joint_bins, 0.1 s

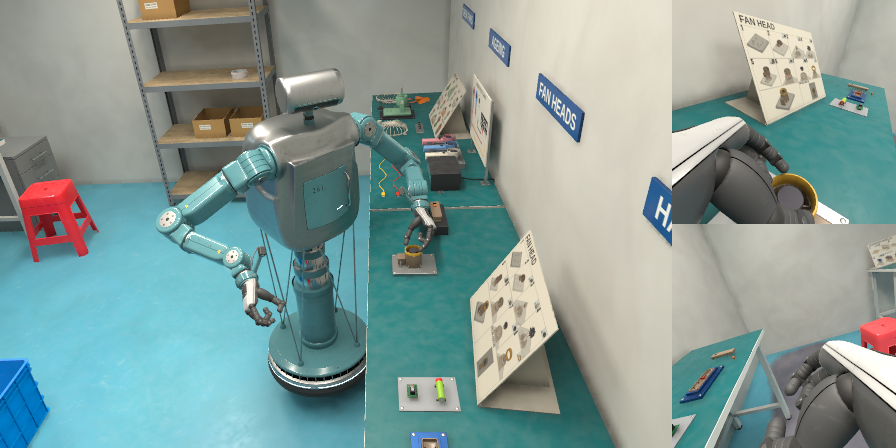R joints -35 56 26 124 4 -35 131, 459 -463 148, 78 38 -50, 44 -90 0, 17, tips 17 24 106, 17 69 107, 7 44 74. L joints 10 49 -29 125 40 -37 67, 431 128 86, 4 -76 -65, -100 -6 0, 30, tips 15 -15 124, 15 -77 125, 6 -44 74. Torso joints 282. Base. Camera 1394 -1030 1045, -66 56 -50, 67 74 -7

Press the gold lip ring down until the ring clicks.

128 128 128 128 128 128 128 45 128 128 128 128 128 128 128 128 128 127 127 127 126 128 130 127 74 128 129 128 128 130 128 128 128 128 128 128 128 128
